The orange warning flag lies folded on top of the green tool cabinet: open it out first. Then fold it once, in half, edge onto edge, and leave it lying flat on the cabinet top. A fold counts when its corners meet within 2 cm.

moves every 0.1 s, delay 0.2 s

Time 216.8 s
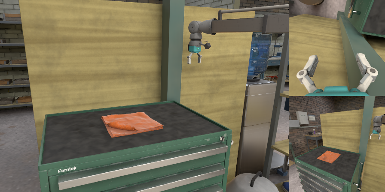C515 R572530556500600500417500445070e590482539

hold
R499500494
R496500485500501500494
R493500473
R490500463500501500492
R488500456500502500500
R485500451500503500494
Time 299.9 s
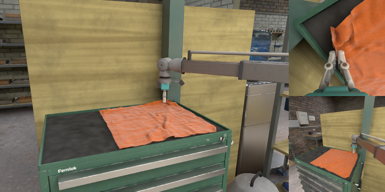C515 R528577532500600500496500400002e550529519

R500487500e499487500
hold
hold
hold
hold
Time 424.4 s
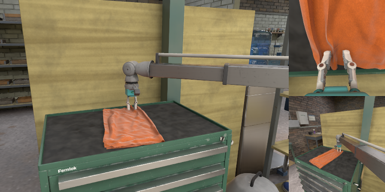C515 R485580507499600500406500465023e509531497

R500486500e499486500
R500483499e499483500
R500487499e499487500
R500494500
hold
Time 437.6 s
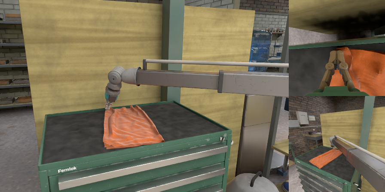C515 R455580508469588535593521530000e494537483

hold
R500500500
R500501500
hold
hold
hold
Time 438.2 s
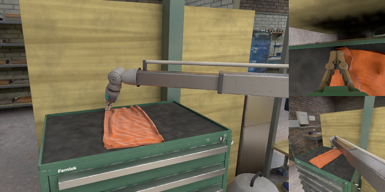C515 R455581508469588535593521530000e494538483

hold
R500501500
hold
R500501500
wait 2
R500499500
R500493500e500492500
R500484500e500484500
R501477500e501479500
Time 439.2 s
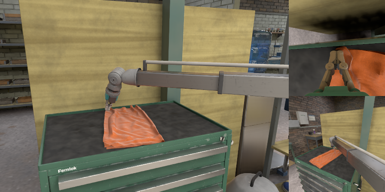C515 R455581508469588535593521530000e494538483

R501477500e500478500
R500483500e500483500
R500491500e500492500
hold
hold
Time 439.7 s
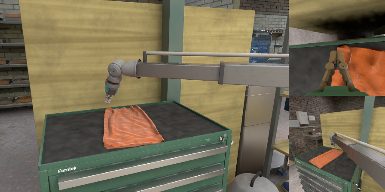C515 R455571508469588535593521530000e494528483

hold
R500497500
R500492500e500493500
R500490500e500491500
hold
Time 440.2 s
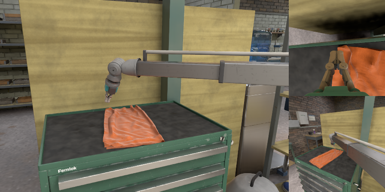C515 R455570508469588535593521530000e494526483

hold
R500500500
hold
hold
R508502502497500498510
